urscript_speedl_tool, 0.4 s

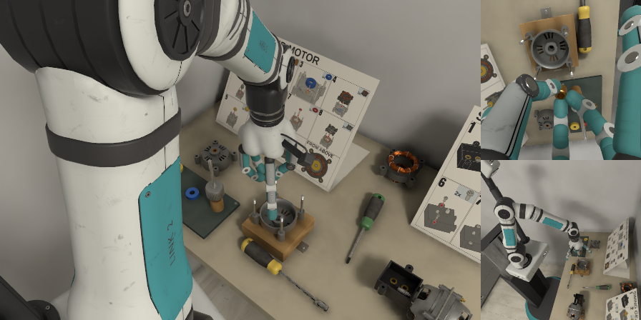R 17 605 533, -1 100 0, -97 -1 26, 10, tips 0 -13 146, 95 -31 143, 8 11 146, -8 11 147, -90 -29 145. Base. Camera 817, -4 73 69, 100 6 0

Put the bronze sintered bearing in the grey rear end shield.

speedl(in_tool([0.002, -0.037, 0.105, 0.01, -0.01, -0.06]), a=5)
rq_move(255)
set_thumb([0.000, 0.000, 0.000])
set_index([0.000, 0.000, 0.000])
set_middle([0.000, 0.000, 0.000])
set_ring([0.000, 0.000, 0.000])
set_little([0.000, 0.000, 0.000])
set_base([0.000, 0.000, 0.000])
